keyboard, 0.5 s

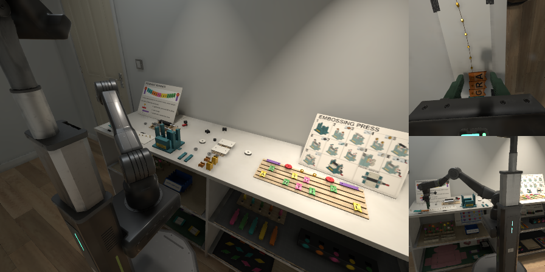R -615 605 1229, 0 100 0, -54 0 -84, 57. Base. Camera 654, 1 49 87, 100 -1 0

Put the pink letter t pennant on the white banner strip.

> d88 r48 s47
